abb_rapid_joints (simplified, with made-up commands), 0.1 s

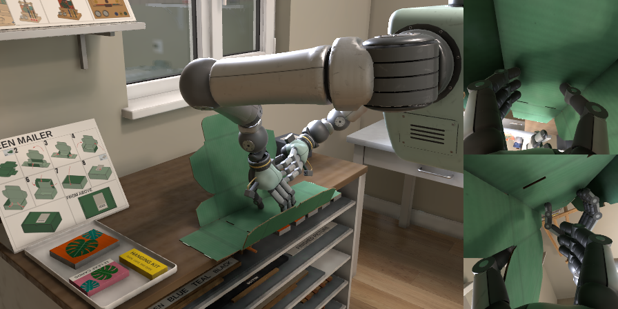R joints 76 49 -124 81 12 45 -9, 557 -131 863, 8 93 -35, -94 19 29, 66, tips 0 -45 145, 23 39 146, 0 39 146, -23 39 146. L joints 84 16 -112 89 -49 3 -12, 490 -38 804, -6 -32 -95, 99 7 -8, 65, tips 0 42 145, 23 -41 146, 0 -41 147, -23 -42 147. Torso joints 748. Base. Camera -194 923 1382, 62 -71 -34, -76 -65 -1
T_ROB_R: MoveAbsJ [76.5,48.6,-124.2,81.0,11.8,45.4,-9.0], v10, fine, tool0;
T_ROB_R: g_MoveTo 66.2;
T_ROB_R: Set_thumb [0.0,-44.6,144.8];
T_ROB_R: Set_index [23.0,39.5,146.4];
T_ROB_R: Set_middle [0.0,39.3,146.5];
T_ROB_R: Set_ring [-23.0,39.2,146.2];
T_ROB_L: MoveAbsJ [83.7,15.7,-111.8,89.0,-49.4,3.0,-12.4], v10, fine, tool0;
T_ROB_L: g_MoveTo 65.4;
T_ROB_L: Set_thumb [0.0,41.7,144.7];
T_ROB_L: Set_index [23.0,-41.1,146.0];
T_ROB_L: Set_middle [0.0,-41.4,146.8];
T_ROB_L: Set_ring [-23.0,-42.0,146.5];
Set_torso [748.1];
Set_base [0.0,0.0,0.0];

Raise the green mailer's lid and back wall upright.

T_ROB_R: MoveAbsJ [78.5,50.4,-125.9,85.5,8.6,39.9,-19.6], v200, fine, tool0;
T_ROB_R: g_MoveTo 41.7;
T_ROB_R: Set_thumb [0.0,-32.3,143.7];
T_ROB_R: Set_index [23.0,35.8,145.9];
T_ROB_R: Set_middle [0.0,35.7,145.9];
T_ROB_R: Set_ring [-23.0,35.2,145.6];
T_ROB_L: MoveAbsJ [82.9,14.9,-112.2,86.6,-49.6,5.4,-13.4], v100, fine, tool0;
T_ROB_L: g_MoveTo 74.4;
T_ROB_L: Set_thumb [0.0,49.9,145.8];
T_ROB_L: Set_index [23.0,-40.1,146.2];
T_ROB_L: Set_middle [0.0,-41.5,146.8];
T_ROB_L: Set_ring [-23.0,-41.9,146.5];
Set_torso [746.1];
Set_base [0.1,-0.1,0.0];
